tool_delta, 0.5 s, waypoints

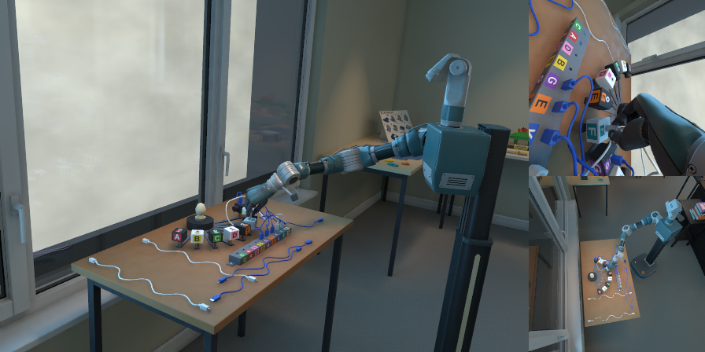R -11 622 1708, -27 88 40, -84 -2 -54, 0, tips 15 37 124, 16 58 126, 7 45 62, -10 43 56, -22 42 51. Base. Camera 714, 2 26 96, 100 -7 0

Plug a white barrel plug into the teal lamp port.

R507499513502501500501t504531485i507467483m500499501r500500500l500500500 B500500500
